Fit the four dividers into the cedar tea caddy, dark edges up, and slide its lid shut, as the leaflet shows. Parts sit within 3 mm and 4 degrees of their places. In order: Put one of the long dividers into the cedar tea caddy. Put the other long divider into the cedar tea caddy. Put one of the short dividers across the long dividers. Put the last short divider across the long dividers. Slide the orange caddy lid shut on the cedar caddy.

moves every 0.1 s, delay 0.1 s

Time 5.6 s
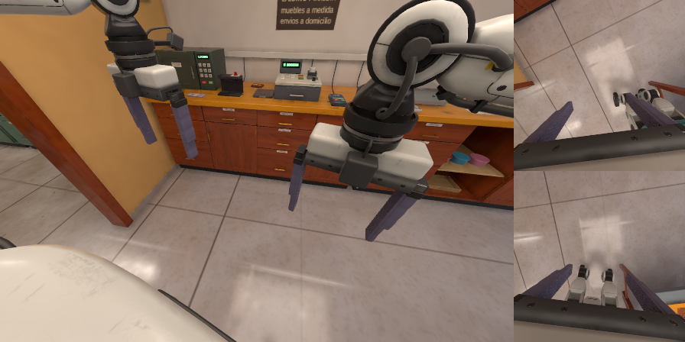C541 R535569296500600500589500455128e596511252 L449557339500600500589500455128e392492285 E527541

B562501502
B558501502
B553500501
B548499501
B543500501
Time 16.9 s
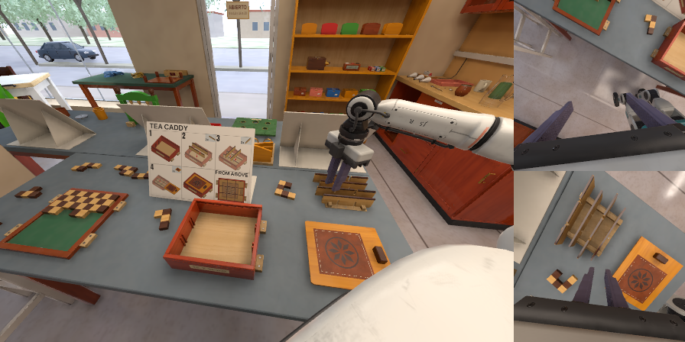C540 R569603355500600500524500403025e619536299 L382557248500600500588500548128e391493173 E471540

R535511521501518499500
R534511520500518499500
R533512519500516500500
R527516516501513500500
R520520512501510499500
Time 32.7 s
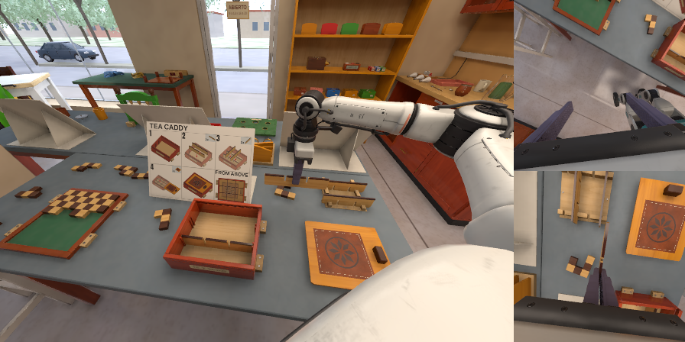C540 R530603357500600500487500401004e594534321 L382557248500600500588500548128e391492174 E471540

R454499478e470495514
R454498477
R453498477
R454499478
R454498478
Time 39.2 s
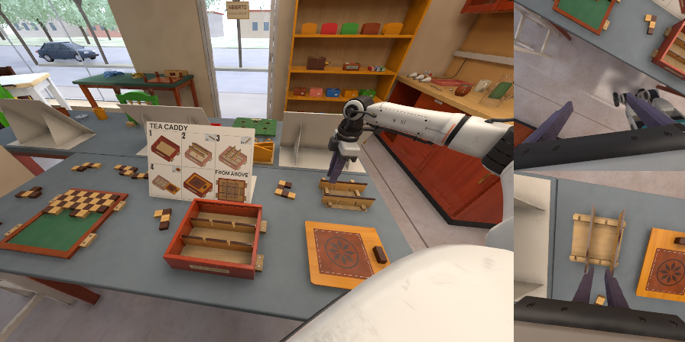C540 R578609372499600500487500401026e613537306 L382557248500600500588500548128e391492173 E471540

R539509516
R528514511
R514514506
R504511502
R500506501
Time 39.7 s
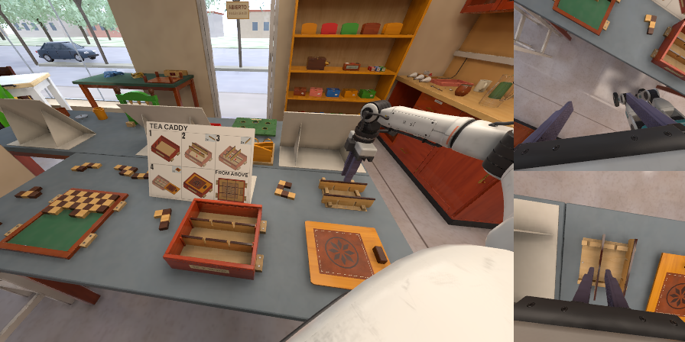C540 R591616377500600500487500401026e613538306 L382557248500600500588500548128e391492173 E471540

R499502500
hold
hold
R500500500
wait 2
R500507500
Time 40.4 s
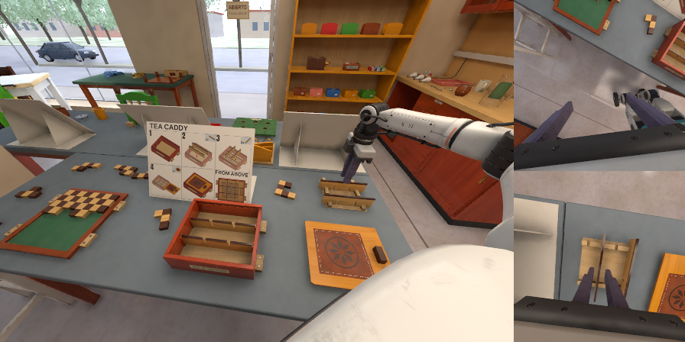C540 R590616377500600500487500401026e613538306 L382557248500600500588500548128e391492174 E471540

R501515500
R500518500e498500504
R500517500
R500514501
R501512499
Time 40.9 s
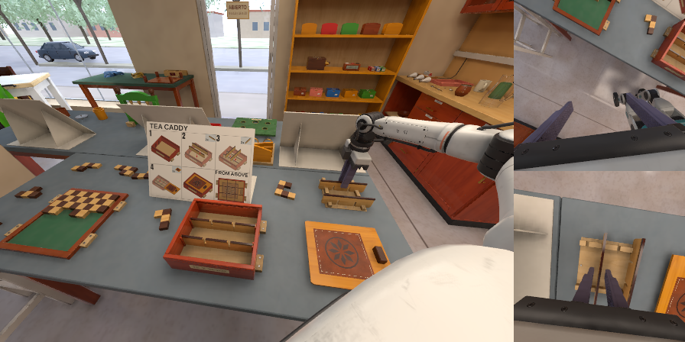C540 R591625377500600500487500401026e612539308 L382557248500600500588500548128e391492174 E471540

R500506500
hold
hold
R500500500500500500474
hold
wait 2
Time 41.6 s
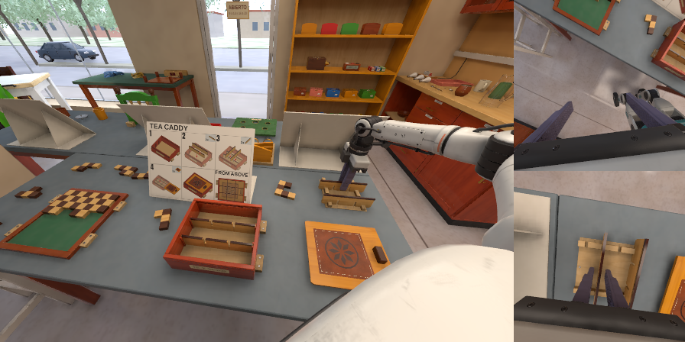C540 R591626377500600500487500401006e612540308 L382557248500600500588500548128e391492173 E471540

hold
hold
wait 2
R500490500
R499478500
R498465499
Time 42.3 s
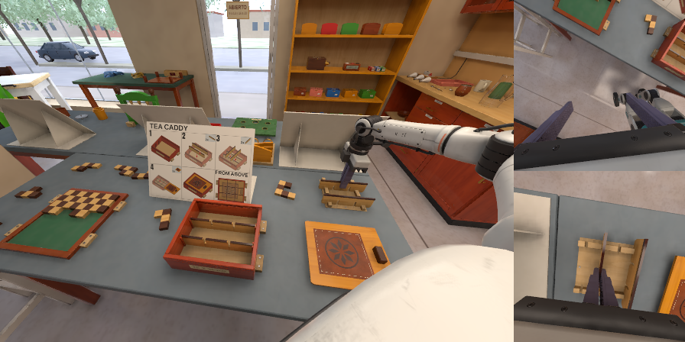C540 R590623377500600500487500401004e613539307 L382557248500600500588500548128e391492173 E471540

R495458497499498500500
R480463491499493500500
R465473486500488500500
R456485482500484500500
R452495479499482500500
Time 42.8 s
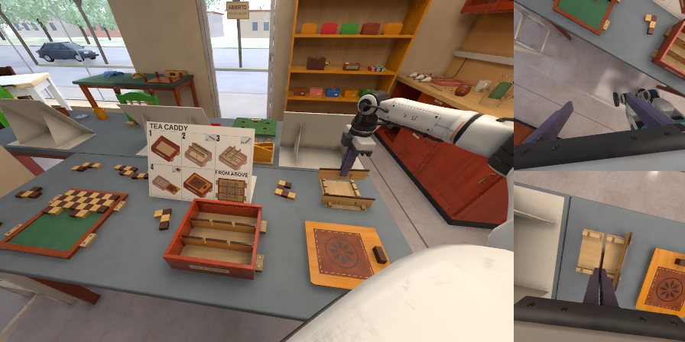C540 R579605373500600501501501400004e614536306 L382557248500600500588500548128e391492174 E471540

R450499478499482500500
R450499478499483501500e489497510
R450499479499483501500e486496512
R450499479499482501500e483497515
R450499479500482500500e481498516
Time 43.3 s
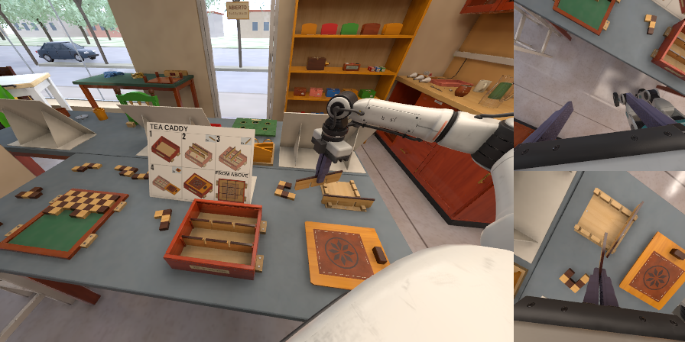C540 R552604361500600500534500406004e607535312 L382557248500600500588500548128e391492174 E471540

R451498479500483500500e478497517
R451498479500483501500e474497518
R450499479499482501500e472498518
R450499479499482501500e468499518
R450498479500483501500e465497517
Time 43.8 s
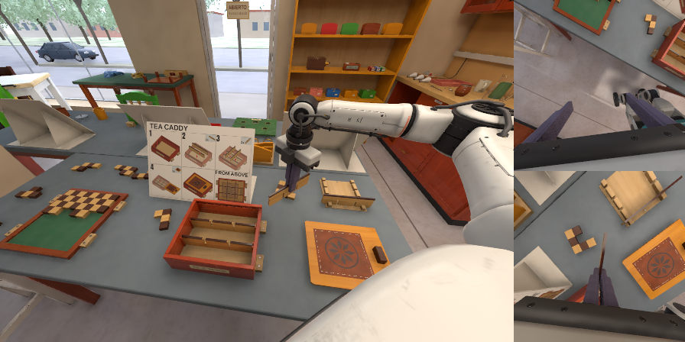C540 R521603348500600500567500426004e592534322 L382557248500600500588500548128e391492173 E471540

R450498478500483500500
R451498478500482500500
R451499479500482501500
R450498480500483501500
R451498479500483501500
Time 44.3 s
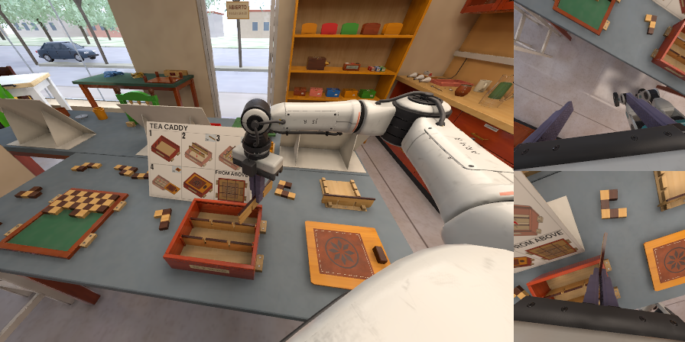C540 R496602337500600500586500449004e568533330 L382557248500600500588500548128e391492174 E471540

R451499479500483501500
R451499479500483501500e453498500
R452500480500483500500e453496496
R460506483500486501500
R470511487500489501500
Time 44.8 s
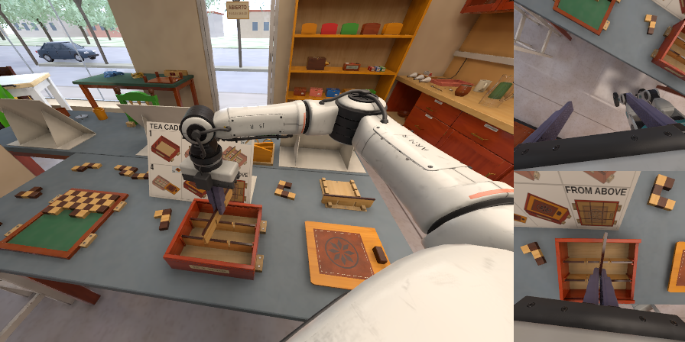C540 R469601325501600500598499480004e542531329 L382556248500600500588500548128e391492174 E471540

R484511494501494501500
R496511498
R500507499
hold
hold
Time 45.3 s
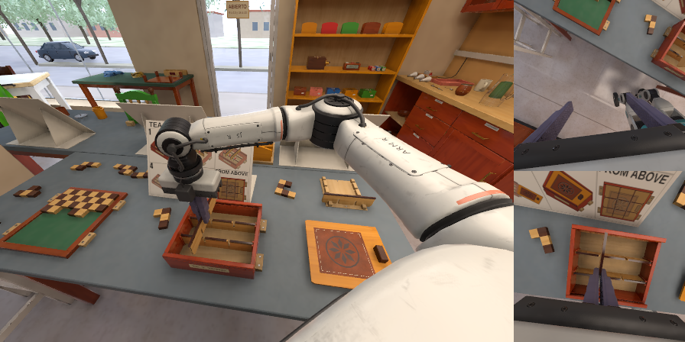C540 R463606323500600500599500487004e538533329 L382555248500600500588500548128e391492174 E471540

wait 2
R500503502 Le499496500
R500507503
R499512501
R500515500
R500513500
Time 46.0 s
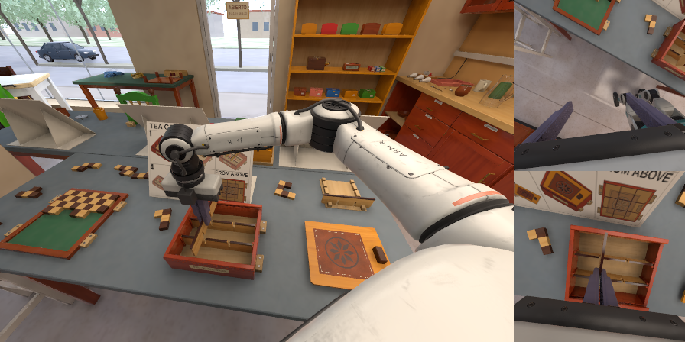C540 R463611323500600500599500487004e538536329 L382557248500600500588500548128e391492174 E471540

R500512500
R500515500
R500518500
R500519500
R500519500501500500500
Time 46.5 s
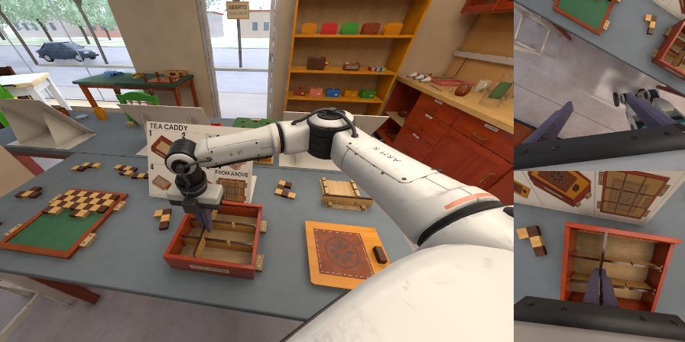C540 R463620323500600500599500487004e537541328 L382557248500600500588500548128e391492174 E471540

R500514500
R500509501
R500504501
hold
hold
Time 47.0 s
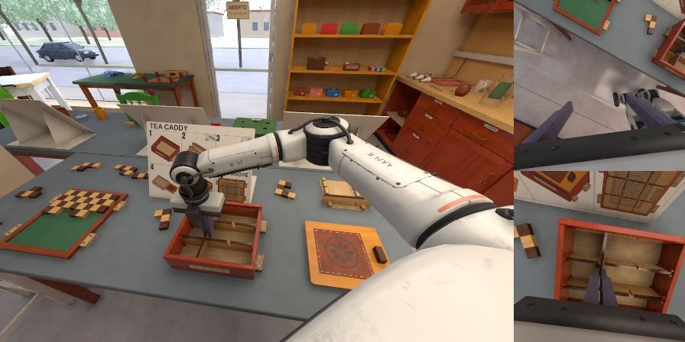C540 R463625324500600500599500487004e537543328 L382557248500600500588500548128e391492174 E471540

R500501500500500500516
hold
hold
hold
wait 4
R500491501
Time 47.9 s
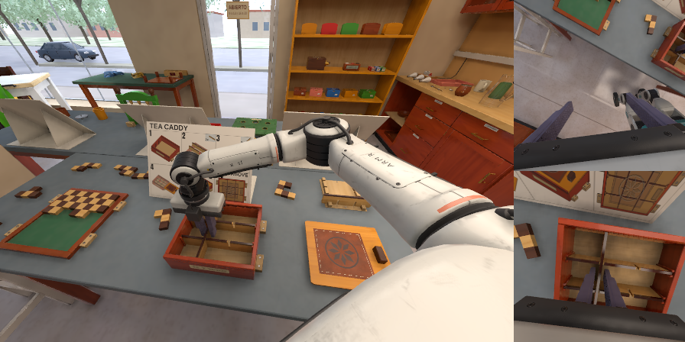C540 R463625323500600500599500487020e537543328 L382557248500600500588500548128e391492174 E471540

R501480501500500500506
R503468501500501500500
R508462501500503500500
R522469506500508500500
R537481510500514499500
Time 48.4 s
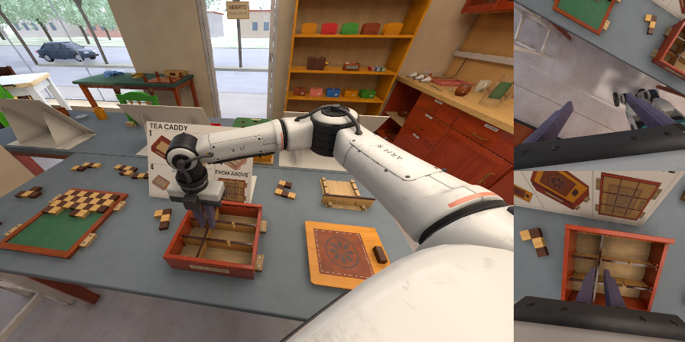C540 R466611324499600501599501484026e544535330 L382557248500600500588500548128e391492174 E471540

R546492513500517499500
R548499513500517500500
R549501513499517500500
R548501513499517500500e547497495
R548501513500518499500
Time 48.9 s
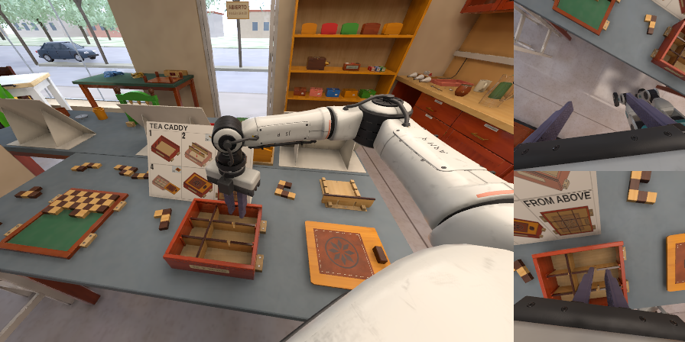C540 R492608331499600501588501453026e570534330 L382557248500600500588500548128e391492173 E471540

R548501513500518499500
R549502513499517499500
R549501513499517499500
R548501513500517500500
R548501513500517500500
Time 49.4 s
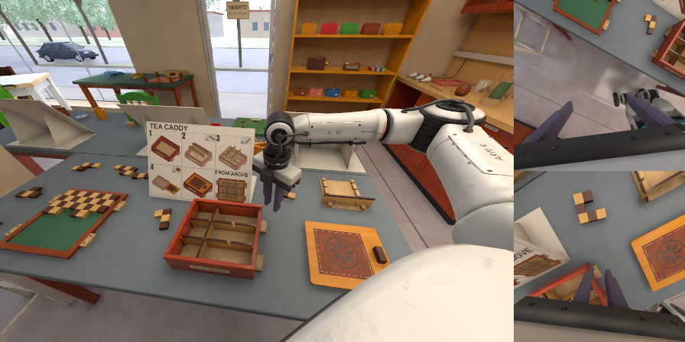C540 R519608339500600500567500426026e595535321 L382557248500600500588500548128e391492173 E471540

R548501514500518499500
R548500514500517499500
R548500513500517499500
R548501513500518500500
R548501513500518500500
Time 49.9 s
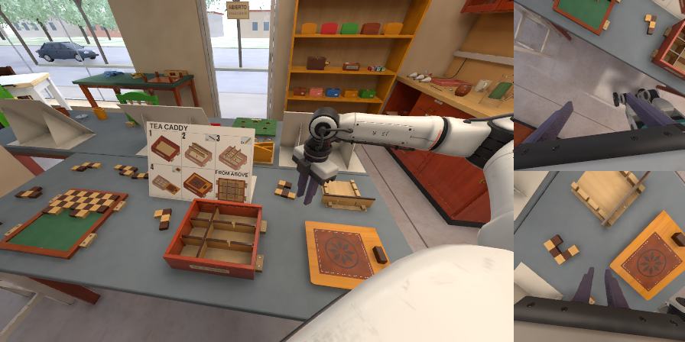C540 R549609347499600500536501407026e613536307 L382557248500600500588500548128e391492174 E471540

R548501513500517499500
R549501513500517499500
R548501513500517499500
R547501513500517500500
R546503513500516500500
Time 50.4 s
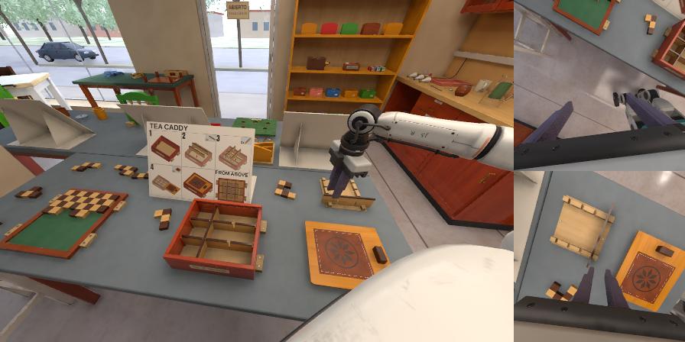C540 R575609354499600500503500400026e622537295 L382557248500600500588500548128e391492173 E471540

R538508511500513499500
R527513508500510499500
R514514504
R504512501
R500506500501501500500
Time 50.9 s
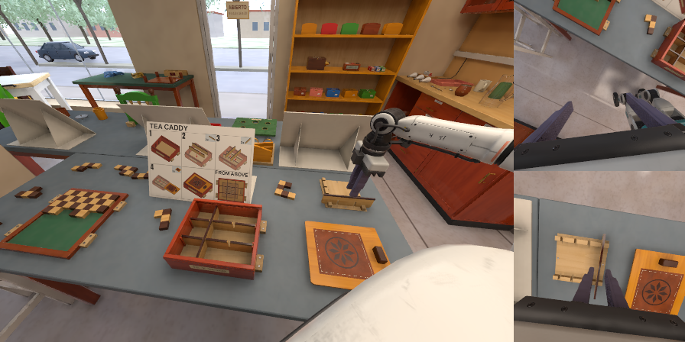C540 R588615357500600499488499401026e624537292 L382557248500600500588500548128e391492173 E471540

R500502500
hold
hold
hold
R499507500
R499515500500500499500
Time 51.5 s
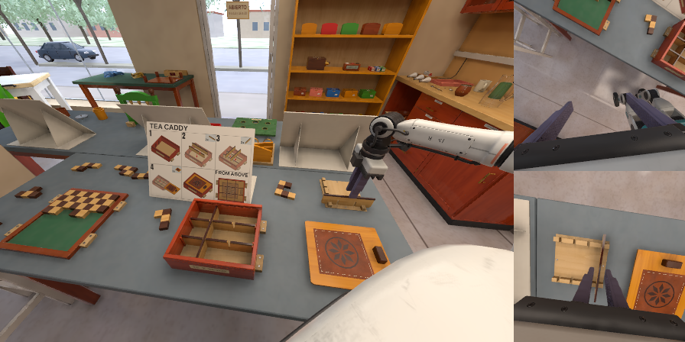C540 R588616358500600500487500401026e624537292 L382557248500600500588500548128e391492174 E471540

R500518500
R500517500
R500515499
R500512499
R500507500
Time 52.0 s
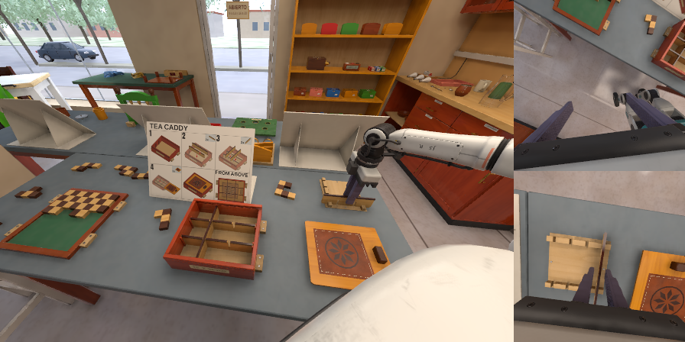C540 R588625357501600500487500401026e623538294 L382557248500600500588500548128e391492174 E471540

hold
hold
R500499500500500500474
hold
hold
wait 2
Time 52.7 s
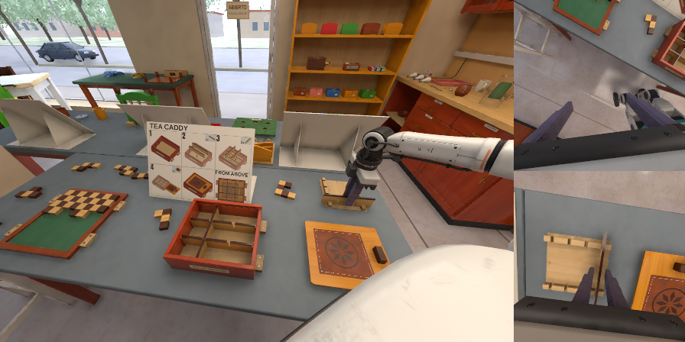C540 R588626357501600500487500401004e623538294 L382557248500600500588500548128e391492174 E471540

hold
hold
hold
R500491500
R500479500
R499467499
